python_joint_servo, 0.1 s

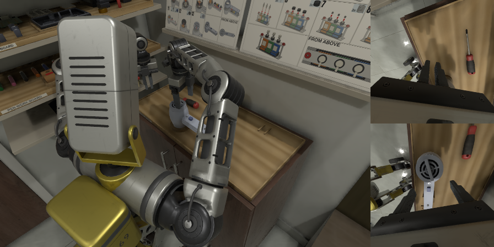R joints 125 -10 -111 57 -47 89 147, 447 92 181, 0 0 -100, 100 5 0, 86. L joints 127 50 -119 83 113 -94 74, 481 319 158, 0 0 -100, 72 -69 0, 14. Torso joints 268. Base. Camera -110 -346 683, 58 47 -67, 56 -82 -9
right.servo_j([2.183, -0.177, -1.938, 1.001, -0.818, 1.547, 2.574])
right.gripper.move(0.086)
left.servo_j([2.223, 0.873, -2.069, 1.455, 1.967, -1.639, 1.297])
left.gripper.move(0.014)
torso.move(0.268)
base.move(0.000, 0.000, 0.000)

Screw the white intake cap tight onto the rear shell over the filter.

right.servo_j([2.241, -0.041, -1.960, 1.145, -0.799, 1.536, 2.555])
left.servo_j([2.224, 0.872, -2.068, 1.453, 1.967, -1.641, 1.297])
